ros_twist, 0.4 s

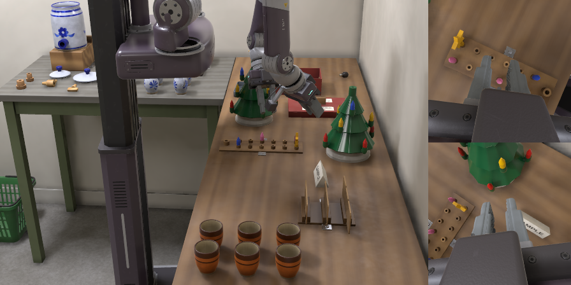R 429 -175 185, 52 37 -77, 58 -81 0, 20. L 314 -18 128, 9 -58 -81, -99 -14 0, 24. Base. Camera 152 -1692 805, 0 91 -42, 100 -1 -3

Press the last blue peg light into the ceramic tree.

right_twist: {linear: {x: 0.000, y: 0.000, z: 0.000}, angular: {x: 0.00, y: 0.00, z: 0.00}}
right_gripper: {position: 0.020}
left_twist: {linear: {x: -0.185, y: 0.029, z: -0.107}, angular: {x: -0.04, y: 0.00, z: -0.25}}
left_gripper: {position: 0.024}
cmd_vel: {linear: {x: 0.000, y: 0.000}, angular: {z: 0.000}}
